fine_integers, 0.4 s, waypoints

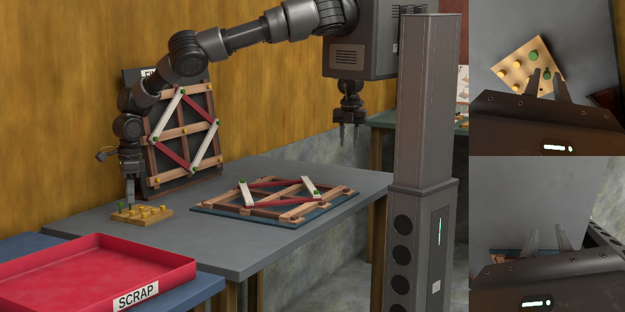R 300 -220 933, 0 0 -100, -91 -42 0, 33. L 512 586 855, 0 0 -100, 84 -54 0, 26. Base. Camera -1155 1900 1432, 67 -71 -21, -73 -69 0
30013,-21963,93254,26486,-16872,-12,3334,51193,58616,85462,-27523,-15090,-22,2600,0,0,0

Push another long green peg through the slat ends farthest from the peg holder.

29996,-21999,93273,26581,-16757,-14,3334,51176,58627,85467,-27610,-14998,11,0,-1,0,-1
